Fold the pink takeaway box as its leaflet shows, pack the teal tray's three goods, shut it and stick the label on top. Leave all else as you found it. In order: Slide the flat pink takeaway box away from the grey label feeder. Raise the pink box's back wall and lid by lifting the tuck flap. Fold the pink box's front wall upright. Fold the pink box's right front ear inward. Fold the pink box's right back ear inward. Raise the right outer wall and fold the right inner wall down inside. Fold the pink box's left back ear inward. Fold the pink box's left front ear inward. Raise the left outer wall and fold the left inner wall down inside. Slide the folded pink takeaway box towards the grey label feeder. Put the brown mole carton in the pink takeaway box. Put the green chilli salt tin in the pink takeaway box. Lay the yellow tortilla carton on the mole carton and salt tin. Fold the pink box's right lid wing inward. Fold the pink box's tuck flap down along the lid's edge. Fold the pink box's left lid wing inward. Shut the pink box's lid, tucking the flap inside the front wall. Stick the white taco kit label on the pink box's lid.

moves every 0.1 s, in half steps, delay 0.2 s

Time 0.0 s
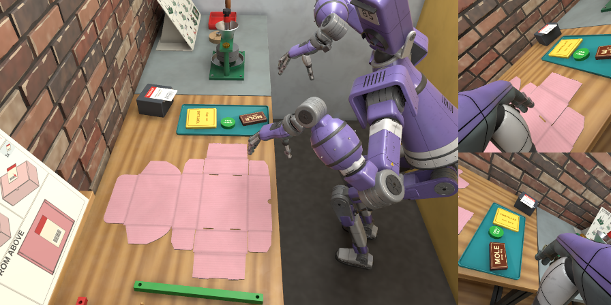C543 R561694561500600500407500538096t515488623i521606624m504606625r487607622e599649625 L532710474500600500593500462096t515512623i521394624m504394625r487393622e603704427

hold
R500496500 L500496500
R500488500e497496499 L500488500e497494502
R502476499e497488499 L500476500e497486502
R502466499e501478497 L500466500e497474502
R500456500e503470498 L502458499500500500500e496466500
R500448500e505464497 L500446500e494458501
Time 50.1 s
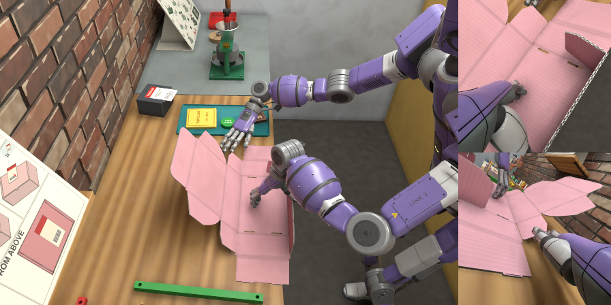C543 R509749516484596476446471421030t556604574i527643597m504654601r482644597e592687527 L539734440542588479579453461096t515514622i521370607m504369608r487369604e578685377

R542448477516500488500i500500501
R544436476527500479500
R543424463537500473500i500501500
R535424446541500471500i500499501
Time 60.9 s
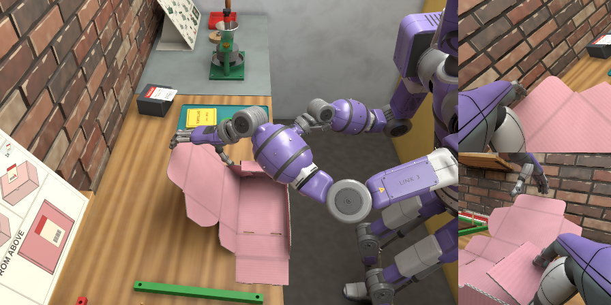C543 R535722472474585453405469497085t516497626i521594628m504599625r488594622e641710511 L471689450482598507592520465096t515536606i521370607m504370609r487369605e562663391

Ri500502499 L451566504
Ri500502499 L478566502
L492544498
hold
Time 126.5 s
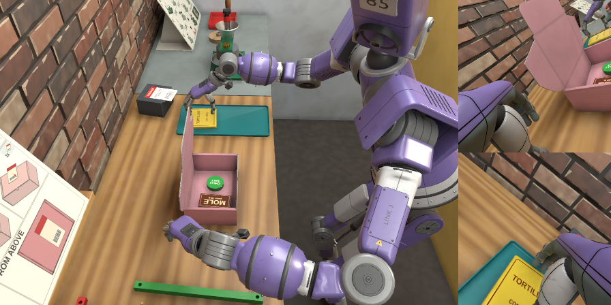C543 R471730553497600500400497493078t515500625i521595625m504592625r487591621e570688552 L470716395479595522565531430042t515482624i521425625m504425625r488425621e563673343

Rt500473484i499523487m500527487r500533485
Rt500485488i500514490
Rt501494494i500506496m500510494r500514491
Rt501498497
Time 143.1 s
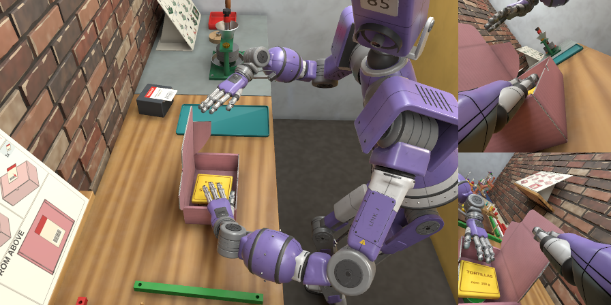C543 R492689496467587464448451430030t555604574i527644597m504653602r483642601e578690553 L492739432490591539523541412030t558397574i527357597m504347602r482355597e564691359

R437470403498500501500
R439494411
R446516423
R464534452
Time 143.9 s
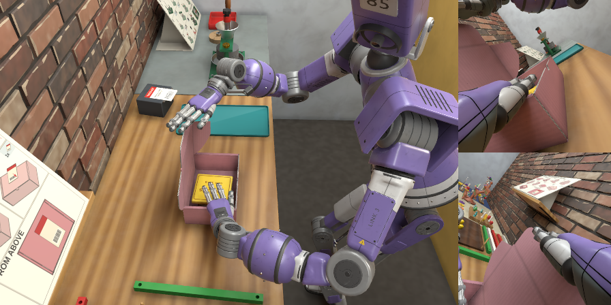C543 R475687467466586463449450430031t555604574i527645595m504653602r483643601e558693536 L492739432490591539523541412029t555396574i527357597m504347602r482355597e564691359

R537532499502500511500
R532540499503500512500i500495506m500501499
R529548501503502510500i499494507 Lt501500500
R521558504507502508500i499493508r499502496
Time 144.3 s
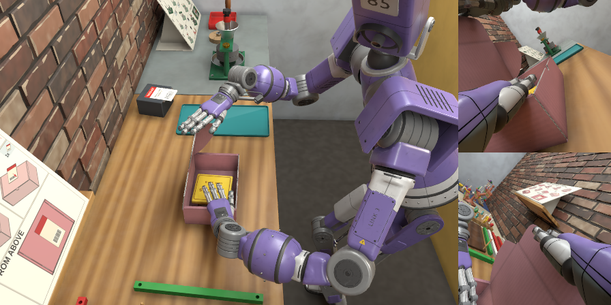C543 R483690466456581461456443430033t555604574i528649590m504654601r483643600e569698538 L492739431490591540523541412029t555396574i527357597m504347602r482355597e564691360

R514566508508502505500i498493509m500498501r499502496
R513572513i498492509r499502496 Lt501501501
R514562520504502495500i497493507r500500499 Lt501501501
R512554523502502492500i497494505e530500510
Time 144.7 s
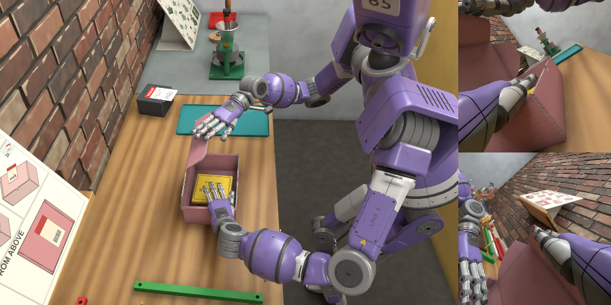C543 R488700467451579462460441430030t555604574i529645596m504653602r482643600e578700540 L492739432490591540523541412029t557396574i527357597m504347602r482355597e564691359

R507550524501502490500i497496503r500500499e521500508
R499550522500500488500i497498500r500504495e511498507
R492550521502500487500i498500498m500500501 Lt499500500
R491536517i499501497m500499502r497496504
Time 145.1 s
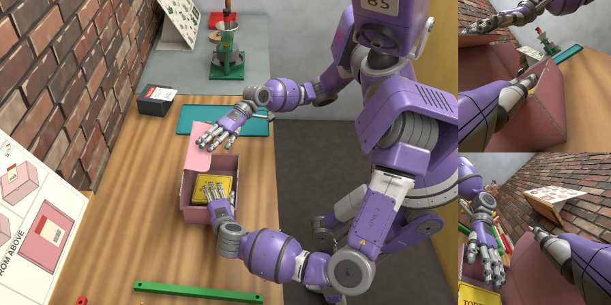C543 R490707470454580463458443430027t555604574i526639602m504653601r484644599e583700542 L492739432490591540523541412030t557396574i527357597m504347602r482355597e564691359

Ri501504496m500499502r496496505 Lt499500500
Ri502504497r496495505
Ri502502499r495494505 Lt499500500
R498512504i501501500 Lt501500501
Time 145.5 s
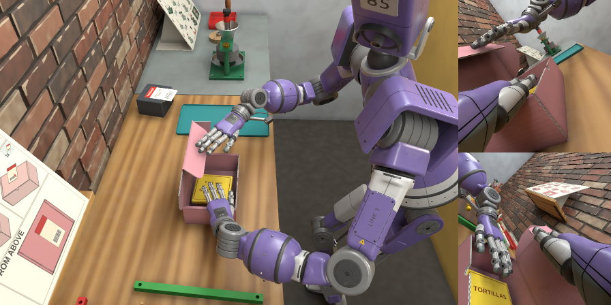C543 R489712472456582462457444429029t555604574i525642598m505653602r485648594e583700543 L492739432490591540523541412029t555396574i527357597m504347602r482355597e564691360

Rr496495503
R500508504501502495500r496497502
R534490517509502480500i500501499r497495505 L504496491
R573472533520502463500r497494506 L505472481
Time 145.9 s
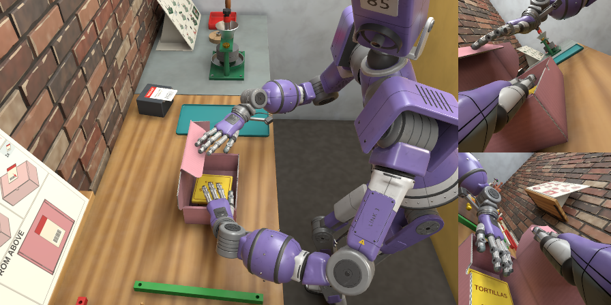C543 R489712472456582463456445429030t555604574i527644597m505654602r482648592e583700543 L492739432490591540523541412029t555396574i527357597m504347602r482355597e564691359

R582482547527494456500i500501498r499494507 L505454455498494501500
R562512556531482458500r499495507 L504450425496488500500
R527552556527472467500r500495507 L504454402495482499500
R495580550521468476500i500501498r500494507 L502456391495480499500
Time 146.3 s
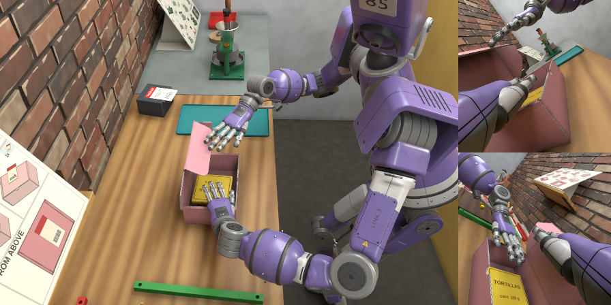C543 R503709479476594474449465421030t555604574i527644597m505654602r480647593e582692553 L493733425489592538525539412029t555396574i527357597m504347602r482355597e567686352

R475594524502474492500i500501498r500494506e479512480 L503458389493480500500e539432437
R467588499484484505500r502501500e494534459 L501458390492480498500
R464588482473492509500r502503498 L480460409492478498500
R461584481472496512500r502503498 L451468438496476498500
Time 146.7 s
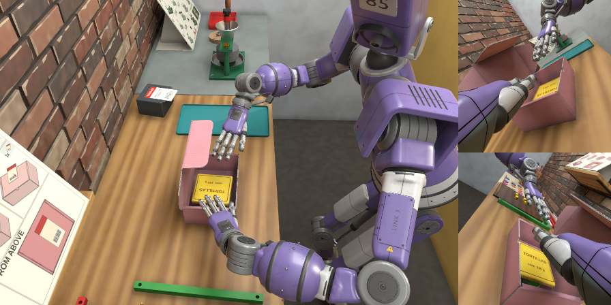C543 R501727486490597476464474410029t555604574i526641600m505653602r481642600e578693550 L494723400484594530540534415029t555396574i527357597m504347602r482355597e576673339

R471570487480498510500 L416474464497472499500
R487546494491500505500 L394480487500470500500
R497522499 L396486518500474500500
Rt499500500 L410490545500482500500
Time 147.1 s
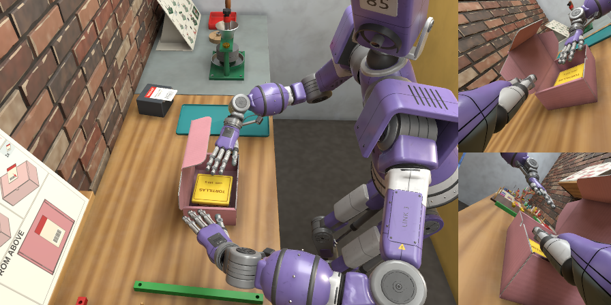C543 R495739483486591462468459415029t555604574i526641600m505653602r483645598e577699541 L482717391480595526553532422029t555396574i527357597m504347602r482355597e570672340

Rt499500501 L448496557498490501500
Rt499500501 L491500552
L537504531
L567508511501498502500
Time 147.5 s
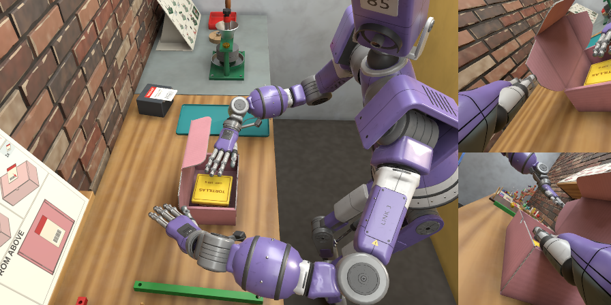C543 R495740483486591462467459415029t556604574i526641600m505653602r483645598e577699541 L467715399478595523562532428029t555396574i527357597m504347602r482355597e561675346

L576510506
L573512512502498499500e548470464
L560508522500498500500
Rt500500501 L552504529500498500500
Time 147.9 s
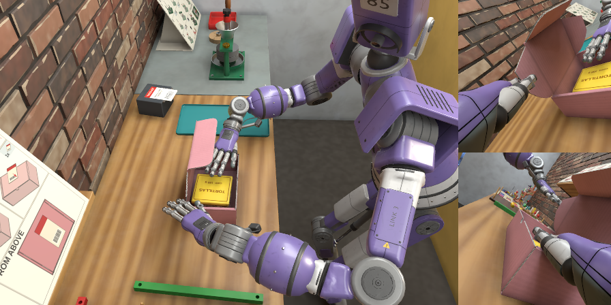C543 R495740483486591462467459415028t555604574i526641600m505653602r483645598e577699541 L480717401477594523563533430029t555396574i525357597m504347602r482355597e571671339

L540496532500498500500
L533494532i503499499
Rt499500501 L528494535500496500500
L527498545499494498500i505498498
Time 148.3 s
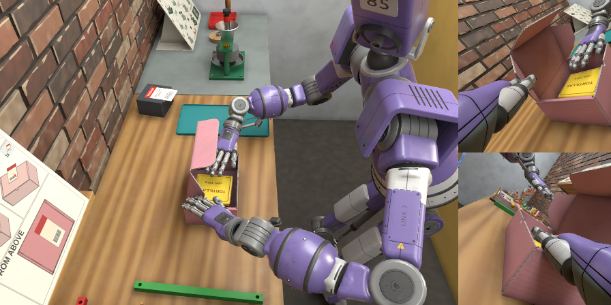C543 R495740483486591462467459415029t557604574i526641600m505653602r483645598e577699542 L490717406476594523565533431029t555396574i524358598m504347602r482355597e576668336

L527498556500488500500
Rt497501500 L523498561500480500500i506498498
R501506506503500498500 L510498536500488500500i506498498
R505496513505500497500 L493500500498502501500
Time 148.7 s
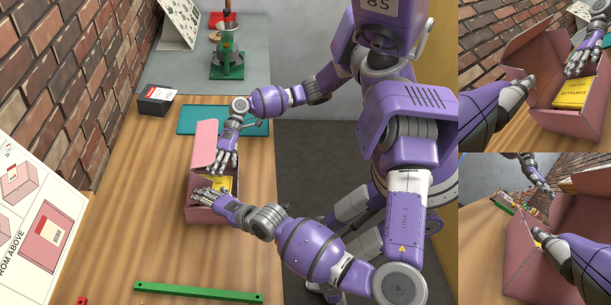C543 R495739483485591462467459415029t557603575i526641600m505653602r483645598e577699542 L496716417475594521572533438030t555396574i526356597m504347602r482355597e579677341

R511478519508500498500 L483504456498514501500i502501501
R516458523511502498500 L483506426500520500500i500502502
R519446540512504497500t501500500 L470502415497522499500i499502502
R523446565513506495500 L445494428495524499500i499499499
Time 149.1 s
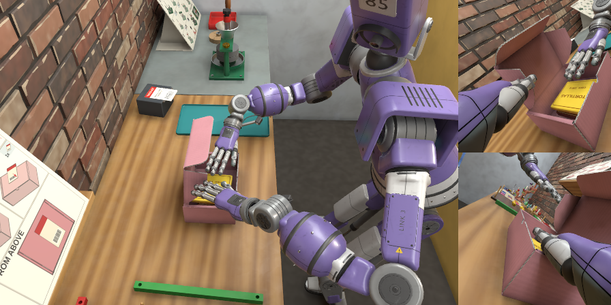C543 R496737486487593466467463413028t554604575i526641600m505653602r483645598e578696546 L494716413475594521569533435029t555396574i530357598m504347602r482355597e578669337

R524452591513508495500 L415486463495532496500i498497496
R525454611511510496500t501500500 L386476494494542494500
R519456617510512497500 L393474513492542495500i499500499
R510454618510514497500t501500500 L421478512493532497500i499501500
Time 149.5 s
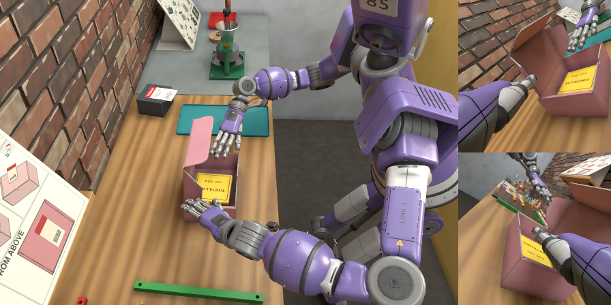C543 R502725504488596476460474412029t556604575i526641600m505653602r483645598e584687558 L479714401483596523552529419028t555396574i527359600m504347602r482355597e564669341

R479452594506514499500t499500500 L458490504495516499500i500497496
R439450558502514499500t499500500 L486496499
R402460512500512500500t499500500 L497500499500500500500
R386476470498506501500 L499502498500500500500
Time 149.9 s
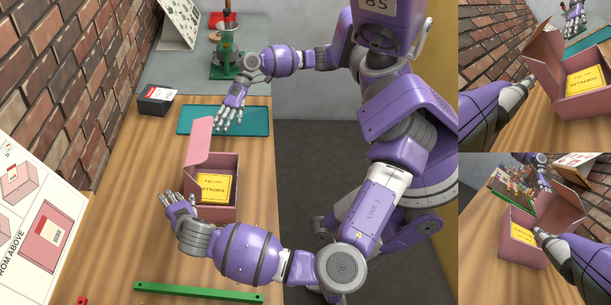C543 R497715523487597481451477416029t556604575i526641600m505653602r483645598e584679565 L468711403488597522539525412028t555396574i526360601m504347602r482355597e551672350

R396488451497502502500
R424492455498500504500 L500502500
R455496471
hold
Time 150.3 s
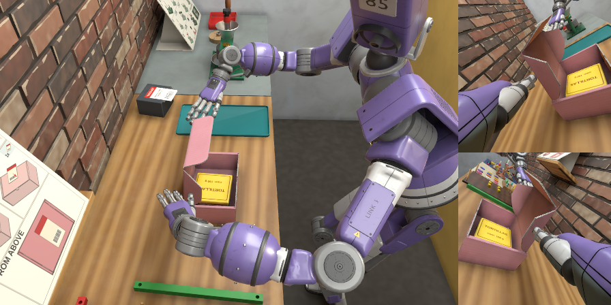C543 R478711517486597480449476417029t555604575i526641600m505653602r483645598e565681556 L468711403488597522539525411028t555396574i526360601m504347602r482355597e551672350

R496502498
hold
hold
hold
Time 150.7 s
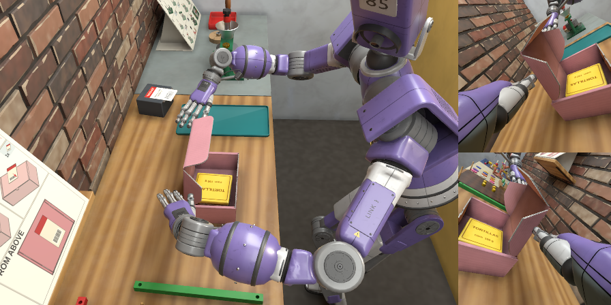C543 R474711515485597480450475417029t555604575i526641600m505653602r483645598e563682554 L468711403488597522539525411028t555396574i526360601m504347602r482355597e551672350

hold
R503500501
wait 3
R498500473 L500500531
R496500451501500497500 L500498558499502498500
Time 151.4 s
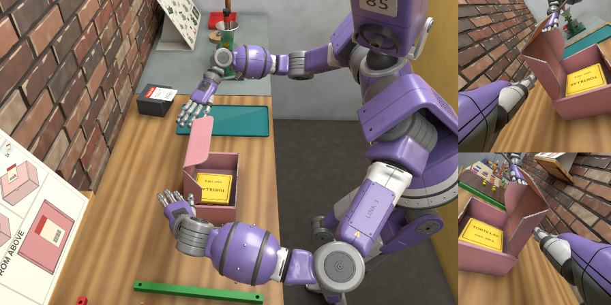C543 R475711515485597480450475417029t555604575i526641600m505653602r483645598e563682555 L468711403488597522539525412028t555396574i526360601m504347602r482355597e551672350

R495500449 L501498564
R496500463 L504498554
R500500465501500502500t501500500 L505500544
R504500467 L507500538499500503500
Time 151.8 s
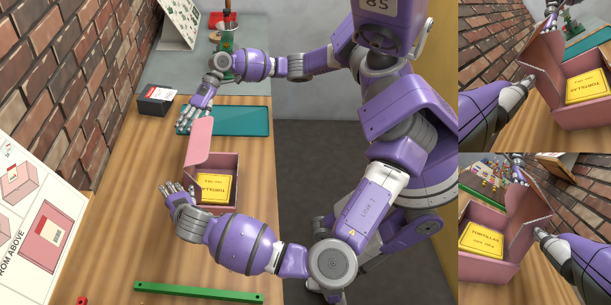C543 R474711506486597480449476417029t555604575i526641600m505653602r483645598e561683552 L468711414489597522539524411028t555396575i526360601m504347602r482355597e548673353

R514504477503498505500t500501499 L519504524497502507500
R528508488505498509500t501500499i501502497 L530508508496504509500
R535512496506498510500 L536512497495504510500i501497495
R536516497508496509500i501503496 L536516497495502510500t501499499i502497495
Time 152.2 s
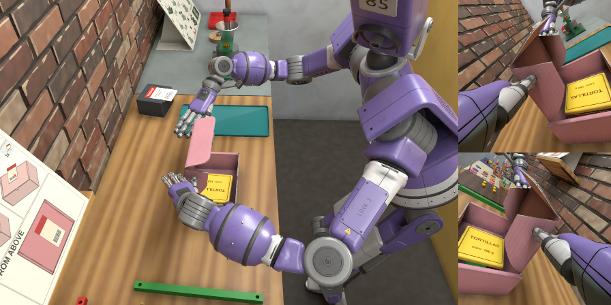C543 R476712501484597481450476417029t556604575i526641600m505653602r483645598e564685552 L470711419486597521537525411028t555396575i525359601m504347602r482355597e549675353

R534520498508496509500t500501499i502503496 L535520496495502510500i502497495
R533522501508496509500i502503496 L532524495495504510500i502497495
R532526502508496509500i503502496 L531526493493504511500t502500499i503498495
R528526504508496509500i503502496 L528528492493504511500t500499499i502501500
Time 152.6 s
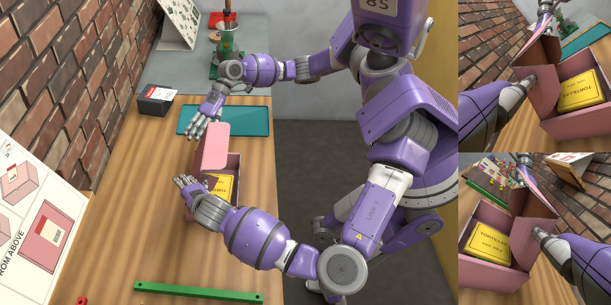C543 R482714501477596485454475415030t556604575i525642598m505653602r483645598e571686555 L476714418479596519534525409029t556396575i525358599m504347602r482355597e556675348

R526528505508496509500i503502496 L525528492493504511500t500500499i502500498
R523528507510498508500t499501499i503502496 L522526489493504509500t499499499i502499497
R516522507i503501496 L514518492494502506500i502498496
Ri503501496 Lt498499499i502500500
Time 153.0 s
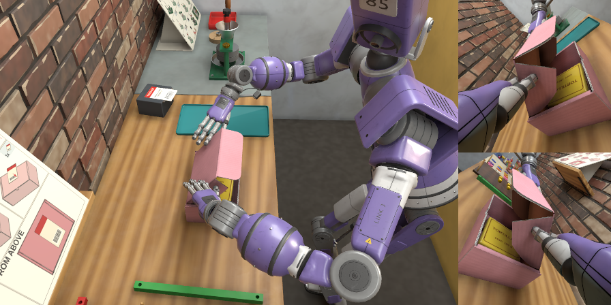C543 R488720502470595489458476413031t557603575i526645595m505653602r483645598e578687557 L482720416472595515529524407031t558397574i527355594m504347602r482355597e561675346

Rt499501499i503502495 Li501501502
Ri502500497 L500500500500500500500t497499500i501502503
Li501503504
Ri500498501
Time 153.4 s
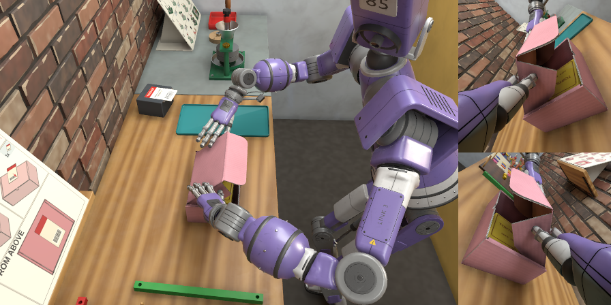C543 R489721503470595490458477412032t557604573i529647590m505653602r483645598e579687557 L483721416471595515529523407031t557396574i527354592m504347602r482355597e562675345

R502498503i500498503 Lt497499500i501503504
R509484534t499500501i500498504 Li502503504
R524468563499498498500i500498504 Lt497499500i502503505
R561454552498498492500i499498504 Lt496499500i502504505
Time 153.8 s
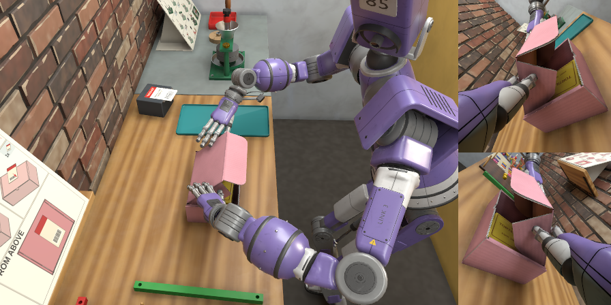C543 R489720505470595490458477412031t557604574i528646591m505653602r483645598e580686559 L483721416471594515529524407031t556396574i527354593m504347602r482355597e562675345

R597450514497496483500t501499500i499498504 Li501505506
R620446493496496477500 Lt496498500i502504505
R619446489494496475500t499500500i499498503 Lt499499500
R612450481496496477500i499500501 Lt497499500i502504505
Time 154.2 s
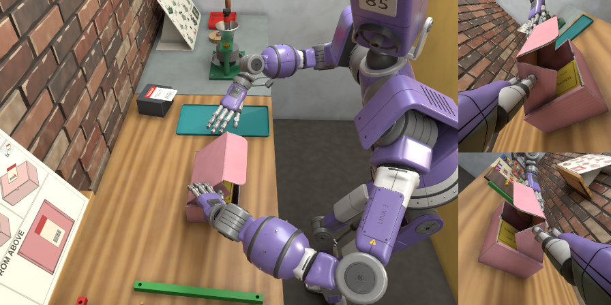C543 R507710511479597488458479412030t557603574i527643596m505653602r483645598e592673569 L483721416471594515529524407030t555396574i527355594m504347602r482355597e562675345

R599456466495496480500 Lt499499499i501505506
R557478431496498486500e501504497 Li501505506
R515498397e453562472 Li501505506
R490506378e421598450 Li502506506
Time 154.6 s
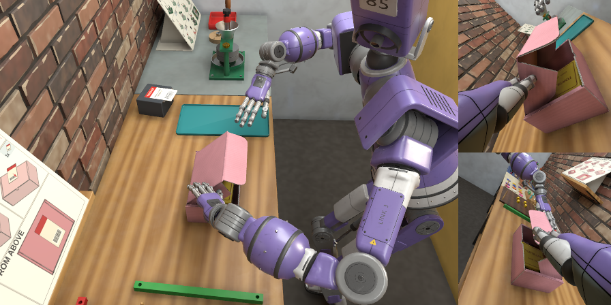C543 R527702504492598485457483411030t555604574i526643597m505653602r483645598e599663574 L483720416471594515529524407030t555396575i527355595m504347602r482355597e562675345

R486508368e410610428 Lt499499499i502506506
R488510372e414604414 Lt500499499
R488514383 Li502505506
R491526412 Lt500500499i501506507
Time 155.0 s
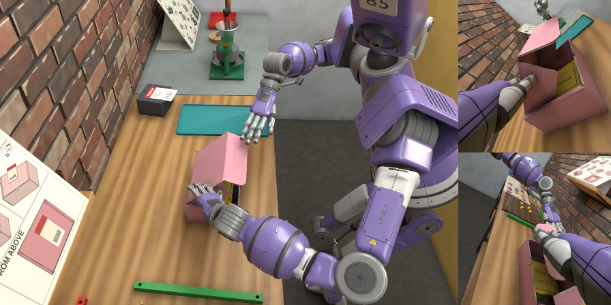C543 R525704478493599485457483411030t555604574i526643597m505653602r483645598e582684561 L483721416471594515529524407030t556396574i527356596m504347602r482355597e562675345

R494536448 L501502497i501505507
R494538475 L501496486t498499499
R490532495 L500488472i502505505e502478485
R491518501 L500476472494490490500i501507507
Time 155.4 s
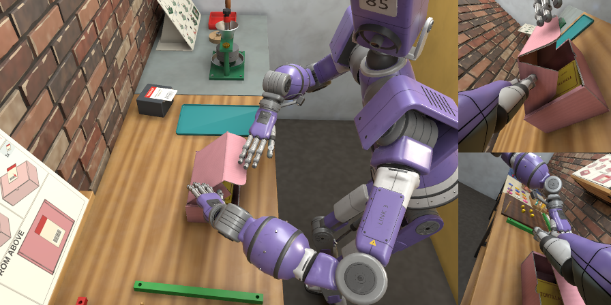C543 R523710465493599485457483411030t555604574i526643597m505653602r483645598e577693549 L483720415471594515529524407030t556396574i526357598m504347602r482355597e563675345

R496508500r499500500 L501468483487476478500t500500501i501506505
L505464501483464468500i500498498
L507466512480456463500i499494494
L508468516478454460500t501500500i499494493
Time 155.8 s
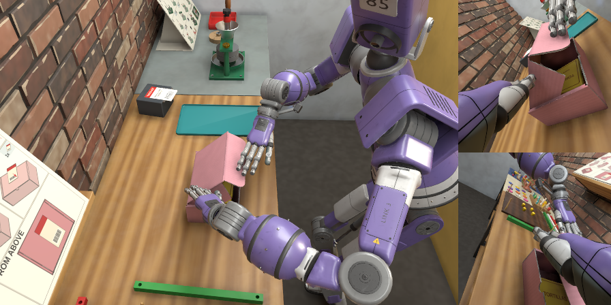C543 R522712465492598484457482411030t555604574i526643597m505653602r483645597e578694549 L484715411482598505544512411026t555396574i528363604m504347602r482355597e560669343

L505470520478452460500i499497496
Rr499499501 L495486538478454460500t499500500i500498498
L485506560475456459500
R498502501 L479518578473458458500t500500501
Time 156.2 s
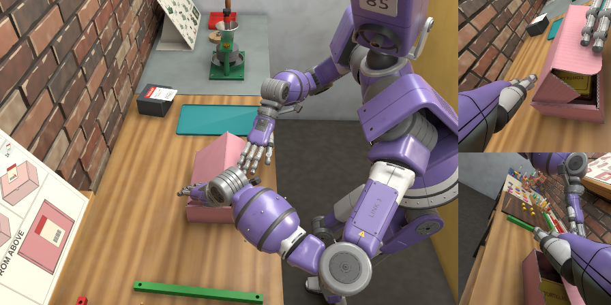C543 R522712465492598484457482411030t555604574i526643597m505653602r483645597e578694549 L486709414508599490568488428029t556396574i527357597m504347602r482355597e547670351

L478522581471460459500t501500500
R500512500 L487526571474466469500
R500522500 L500534558481474476500t498499500
R497524499r500498502 L519532535490486487500t499500500
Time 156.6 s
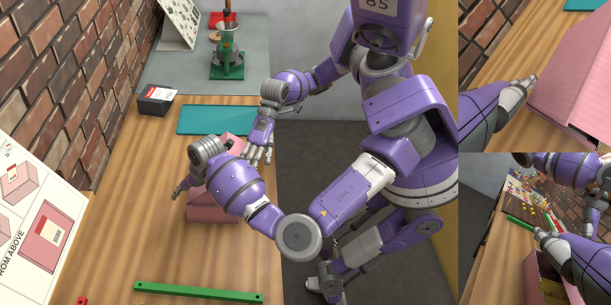C543 R522712465492598484457482411030t555604574i526643597m505653602r482645597e578694549 L483712428541589479577454456030t556396575i527356597m504347602r482355597e529671375

R493518500 L529524517
R488512500 L528520504500500507500t501500500
R487510501r500497503 L516516500501500518500i500499499
R487510501r499497504 L513522499503502524500i501500500
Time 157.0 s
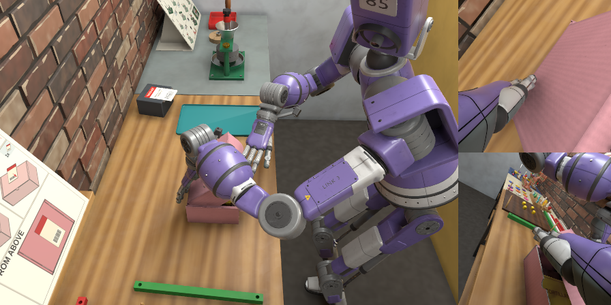C543 R521717465492598484457482411030t555604574i526643597m505653602r483646596e579694549 L487718435548585478578447466030t554395574i526355595m504347602r482355597e529674380

R489512502r498497504 L512526500501502529500i502501501
R496516500r497498503 L511528498501502532500t503503502i502502502
R504524500r496499501 L511530498501502532500i501502502
R509530499r495499501 L511532498501504532500t504503503
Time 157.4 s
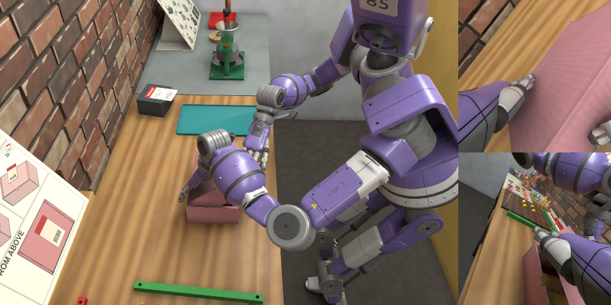C543 R519719465492598484458482411030t555604574i526643597m505653602r485644599e579694549 L487722435529594481588466466028t553394572i527356597m504347602r482355597e535678373

R509532499 L510534497499504533500t504503504i501500499
R507532500r495499500 L508534498499502533500
R507532500r495499500 L508536498498502532500i501499498e531516481
R507532500r494500499 L505536497498502532500i501499497
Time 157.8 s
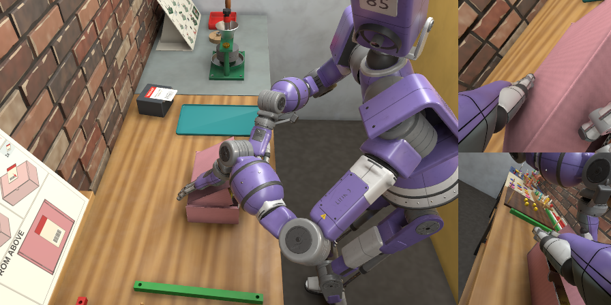C543 R521724465492598484458482411030t555604574i526643597m505653602r484644599e582695549 L487726435507598482593487466027t554394572i527358599m504347602r482355597e542682368

R509532499r494500500 L503536498498504532500t505504504i500499496
R507522500r495501499 L503528498496504521500t505505505i500498495
Rr496500500 L503520498i500498496
Rr496502498 L503514498495502499500t506506505i499500500
